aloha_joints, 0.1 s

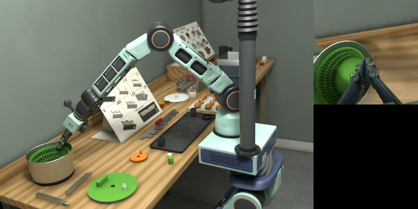R joints -41 39 -9 95 125 -12 75, 652 341 114, 66 15 -74, 22 -98 0, 2. Torso joints 341. Base. Camera -429 1170 714, 54 -77 -34, -84 -54 -9
[-0.721, 0.683, -0.162, 1.650, 2.174, -0.211, 1.305, 0.01, 0.341, 0.000, 0.000, 0.000]

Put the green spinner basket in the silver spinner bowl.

[-0.723, 0.684, -0.163, 1.649, 2.174, -0.213, 1.306, 0.16, 0.341, 0.000, 0.000, 0.000]
